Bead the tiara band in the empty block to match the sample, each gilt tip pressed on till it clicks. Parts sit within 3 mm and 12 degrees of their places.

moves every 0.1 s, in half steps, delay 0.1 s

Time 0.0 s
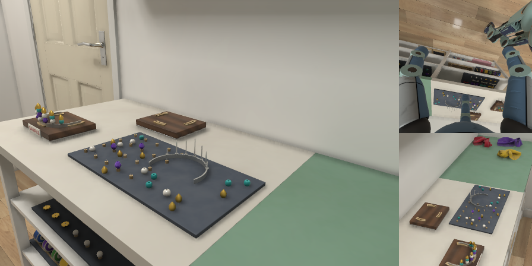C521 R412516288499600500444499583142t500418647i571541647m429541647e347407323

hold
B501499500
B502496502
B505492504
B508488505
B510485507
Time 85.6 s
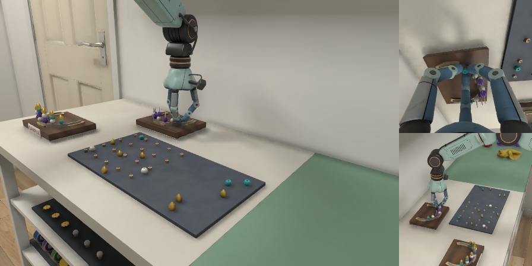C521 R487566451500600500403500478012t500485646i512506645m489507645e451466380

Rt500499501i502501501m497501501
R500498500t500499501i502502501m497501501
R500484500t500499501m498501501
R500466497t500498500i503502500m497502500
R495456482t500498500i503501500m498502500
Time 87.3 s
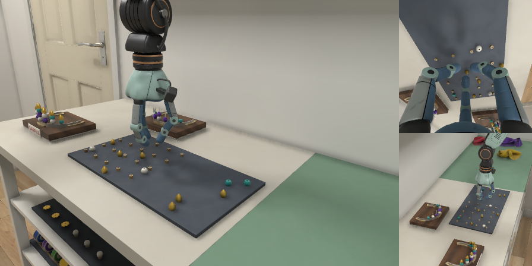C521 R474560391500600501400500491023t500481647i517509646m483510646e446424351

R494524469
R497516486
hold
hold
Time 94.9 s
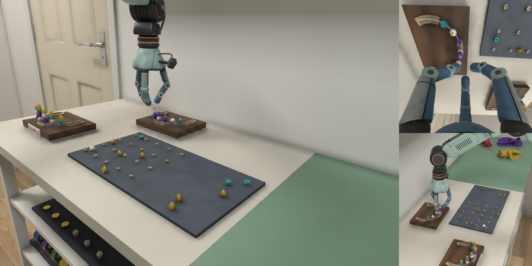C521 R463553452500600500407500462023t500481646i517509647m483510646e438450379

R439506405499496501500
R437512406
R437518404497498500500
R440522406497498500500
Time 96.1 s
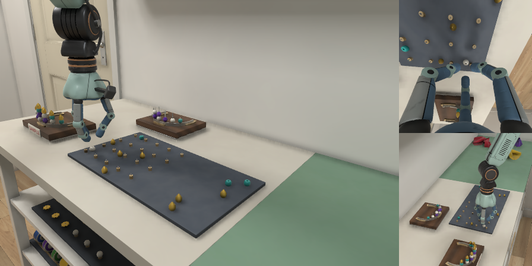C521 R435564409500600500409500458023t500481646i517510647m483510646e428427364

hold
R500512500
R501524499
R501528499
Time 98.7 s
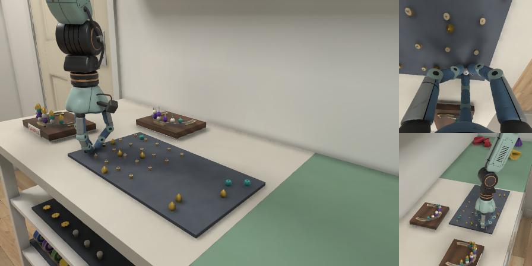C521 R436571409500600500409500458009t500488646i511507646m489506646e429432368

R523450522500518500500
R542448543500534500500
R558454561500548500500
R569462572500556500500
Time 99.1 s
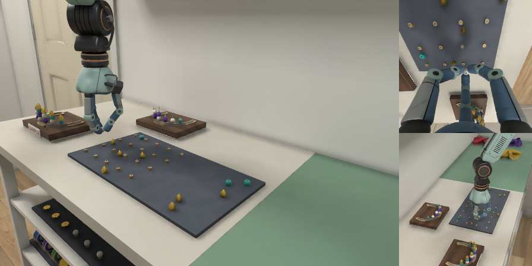C521 R442560416500600500403500476009t500488646i511507646m489506646e430428364

R574470576500560500500
R577476579500562500500
R577482579500562500500
R572488575500560500500
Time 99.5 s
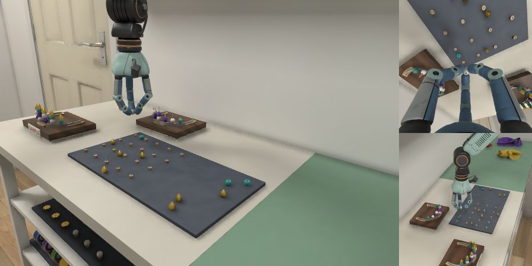C521 R459554433500600500402500522009t500488646i511507646m489506646e436434368

R569494572501558499500
R564500564501550499500
R551506551503540500500
R530514532503526500500
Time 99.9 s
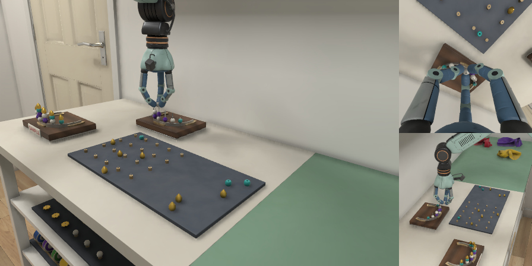C521 R473553447500600499419500559009t500488646i511507646m489506646e442448376

R513520515501512499500
R503514506
hold
R500500500
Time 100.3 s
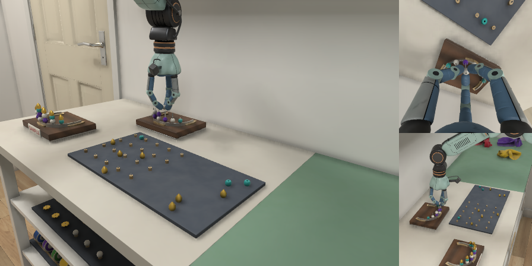C521 R476556451500600500425500566009t500488646i511507646m489506646e445455379

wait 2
R501502499
R503506500
R503508500
R500510500
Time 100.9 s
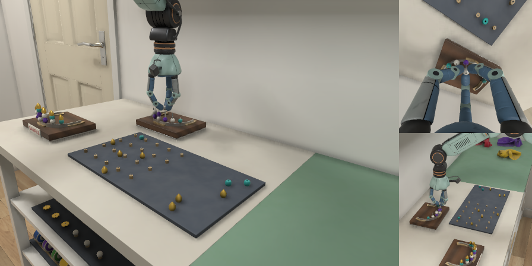C521 R476557451500600500424500566009t500488646i511507646m489506646e445455379

R499512499
R500512500
R500510500
R500510500
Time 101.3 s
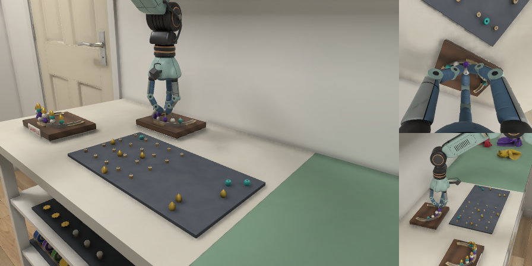C521 R476559450500600500424500566009t500488646i511507646m489506646e445456379

R500510500
R500510500t500503499i495497498m504498498
R500506500t500501499i498499499m501499499
Rt500499500i501501500m499501500
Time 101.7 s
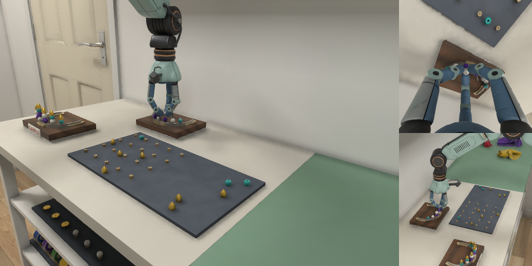C521 R476561450500600500424500566009t500488646i512507646m489506646e445457380

Rt500497500i503502500m497502500
Rt500496500i503502500m497502500
Rt500497500
Rt500497500
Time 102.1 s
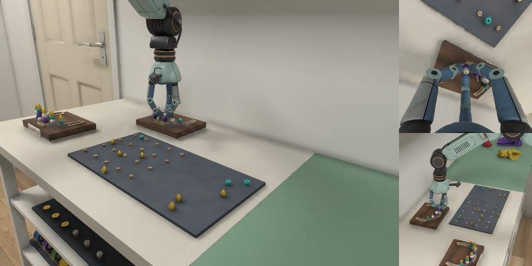C521 R476561450500600500424500566015t500485646i514508646m486508646e445458380

hold
Rm499500500
Ri501500500
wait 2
R500486500
R501470499t500498500i501501500m499501500
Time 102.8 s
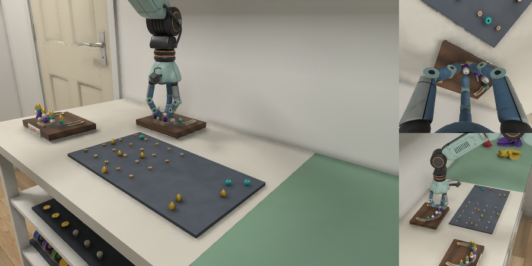C521 R476561450500600500424500566020t500482646i516509646m484509646e445457380

R507460487
R515460470
R530472443
R544488417500498500500
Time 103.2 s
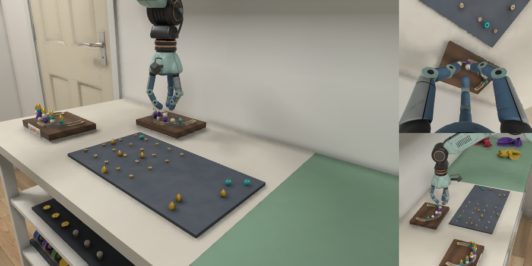C521 R478554447500600500424500566022t500481646i517510646m484509646e445451376

R552496403
R553500398499498501500
R554504397
R554508397499498499500
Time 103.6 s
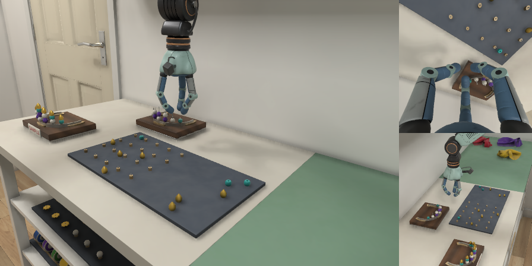C521 R488552427500600501424499565023t500480646i517510646m484510646e450440366

R554510397499498499500
R554510397499498499500
R554512397
R553516398497498500500
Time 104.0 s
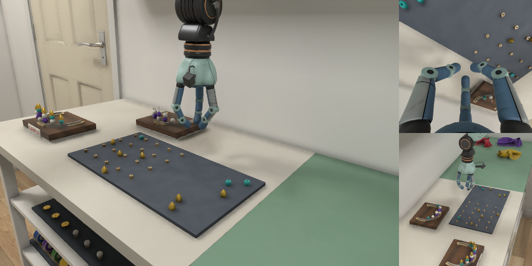C521 R500554405500600501423500563023t500480646i517510646m484510646e456434355

R552520403
R549522408499498499500
R541526423
R530526440
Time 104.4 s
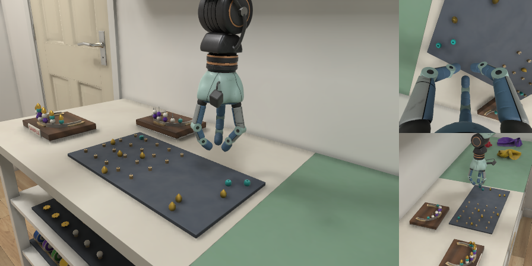C521 R512558383500600500422500562023t500480646i517510646m484510646e463433346

R522528460
R512524479500498500500
R505514491
hold
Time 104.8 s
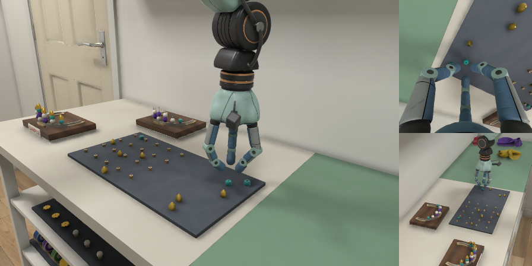C521 R517564373500600500421500562023t500480646i517510646m484510646e468435343

hold
R497512500
R496524501
R497528503
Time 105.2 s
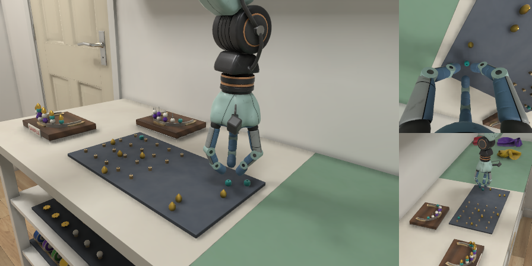C521 R517566373500600500421500561023t500480646i517510646m484510646e468436344

R497526503
R497522500
R500516500
R500510500
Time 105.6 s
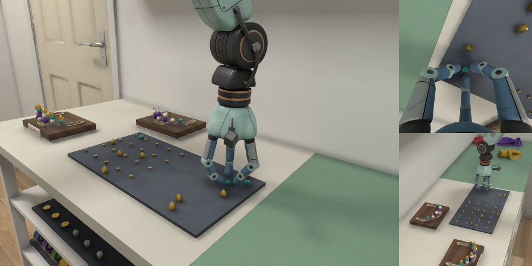C521 R516571373500600500421500561023t500480646i517510646m484510646e470439345

R500508500
hold
hold
Rt500504501i497498501m504498501
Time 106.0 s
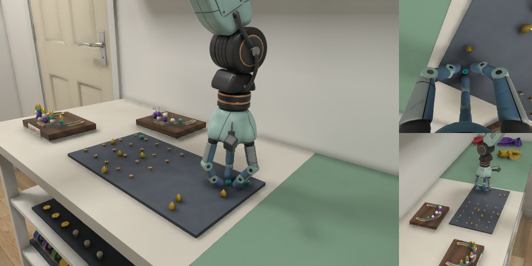C521 R516573373500600500421500561022t500480646i516510646m484510646e471440346

hold
Rt500505500i496498500m504498500
Ri496498498m504497498
Rt500504498i495497498m505497497
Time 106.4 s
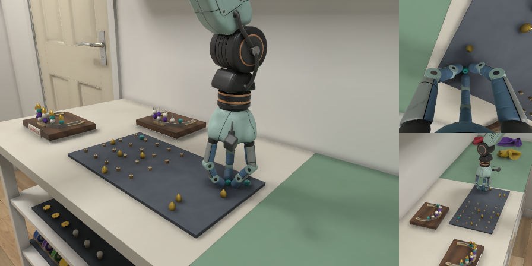C521 R516572374500600500421500561015t500485647i514508647m487508647e471440346

hold
hold
hold
R499488499
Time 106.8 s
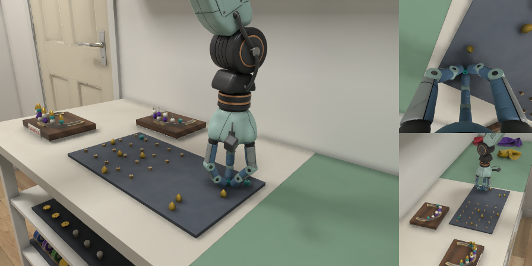C521 R516573373500600500421500561010t500487646i511506645m489506645e471440346

R497474503
R489462520500496500500
R477456541500492500500
R463456564499488501500
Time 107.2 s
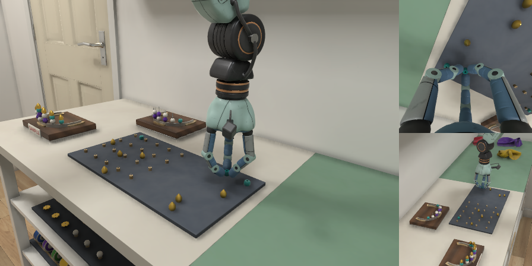C521 R515567376500600500420500560010t500487646i511506646m489506645e468437345

R454462583499484501500
R445468594500480500500
R444472599500480500500
R443476600501480501500i497499499
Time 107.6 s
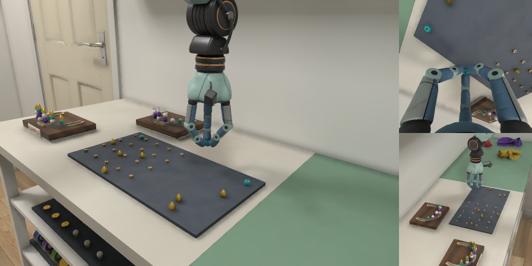C521 R504558395500600500413501549010t500487646i511506646m489506645e460434351

R443480600501480501500
R443484603501480501500
R443486603501480501500
R441488602500480500500
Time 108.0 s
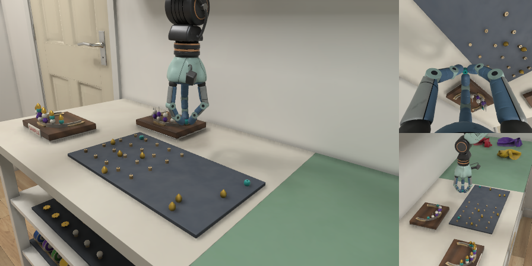C521 R491554417500600500406500535009t500487646i511506646m489506645e453436360

R443490603500480500500
R443494603501480501500
R441498604501478501500
R443502600503478500500t500501500
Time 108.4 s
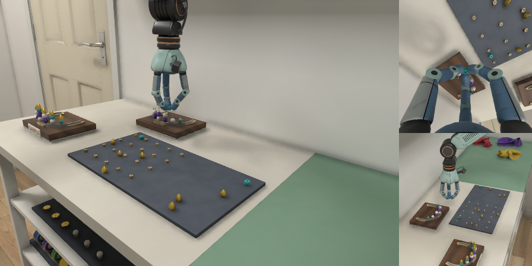C521 R479552440500600499402500520009t500487646i511506646m489506645e446444371

R445506594503482500500m502498500
R455510579501484501500
R464516563500486500500
R478520543501492499500
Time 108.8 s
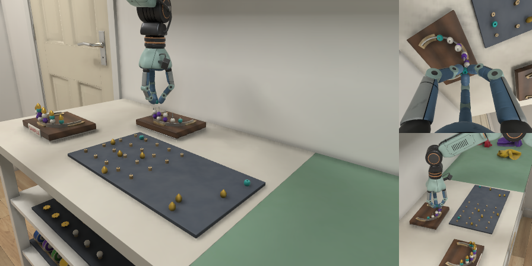C521 R468554459500600499400500506010t500486646i511506646m489506646e441457382

R488522524503496500500t500502499
R496516507m503499498
hold
R500500500
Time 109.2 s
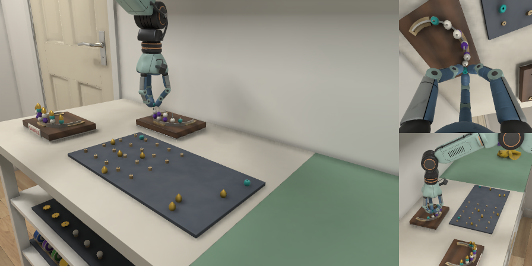C521 R465558463500600500400500503009t500487646i511506646m489506646e439465385

Rm502499499
hold
R500502500
R500504500
